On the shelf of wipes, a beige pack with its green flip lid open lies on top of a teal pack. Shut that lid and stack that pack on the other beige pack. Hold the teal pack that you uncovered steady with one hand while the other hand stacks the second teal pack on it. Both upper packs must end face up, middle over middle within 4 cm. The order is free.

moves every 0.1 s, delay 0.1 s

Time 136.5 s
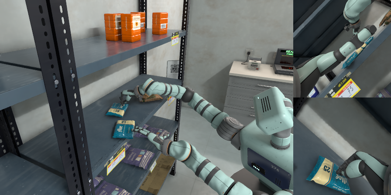C525 R471625497461592509419461544000t510546600i516536602m502543606e568620521 L501640429437567538558574465081t603499526i521383586m503383596e595641354

Rt499492504i503504502m500498499
Ri501503502
Ri501502501
Rt498492502m501498499
Rt498492502
hold
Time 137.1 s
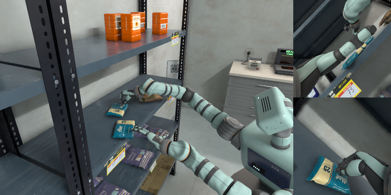C525 R471625497461592509419461544000t512545602i520539603m502543606e568620521 L500639429436567539557575465081t603499526i521383586m503383596e595641354

Rt497493502i501501501
hold
Ri501502501
Rt497493502
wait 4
Rt496493502i501501500
hold
hold
Rt496494502i501502501
hold
Ri501501501
Rt496493502
hold
Ri500501501
hold
Ri500501500
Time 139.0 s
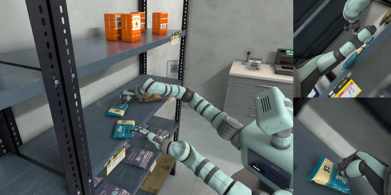C525 R471625497461592509419461544000t512543602i522540604m503542606e568620521 L500639429436567539557575466081t603499526i521383586m503383596e595641354

Rt496493502
hold
hold
Rt496494501
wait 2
Ri501500500 L501499500
R499498502499497497500t496486505i501505502m499508502 L497504506
R496498505498494493500t495460505i502528504m498534503 L493509512
R492498510497491488500t495437495i503551497m498560492 L492513514
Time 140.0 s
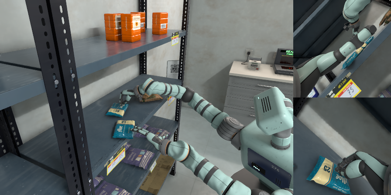C525 R471625498463592508417463542000t512542603i522541604m503543606e567620520 L499641430436567539557575466081t603499526i521383586m503383596e595641356

R488498512495488485500t499439484i499562484m501556485 L494515513500499500500
R487497512495487484500t501459483i497542485m502535485e479490473 L498514508
R489497510495487485500t502480487i497524486 L501511503
R493496507496490489500t502493494i496508494m501507495 L503505501
R496498505498494493500 L503501500
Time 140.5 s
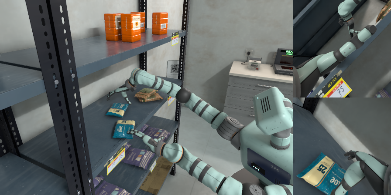C525 R465625503489599494403491524081t508470592i522607593m503607595e559616509 L496648436436567538557574466081t603499526i521383586m503382595e594645364

Rt502499499m501503497
Ri499501499
Rm500500499
R502499500500500500500i499500500 L503499500
Rt501500499
